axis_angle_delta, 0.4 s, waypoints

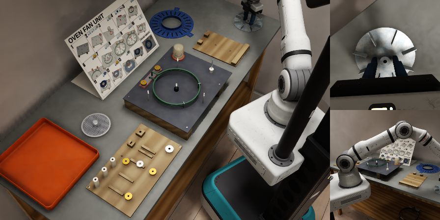R 647 -325 16, 0 0 -100, -100 2 0, 38. Base. Camera -401 826 1170, 52 -32 -79, -52 -85 0

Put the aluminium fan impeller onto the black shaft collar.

position: 0.0 0.0 0.0; gripper: 1.3
base: 0.0 0.0 0.0
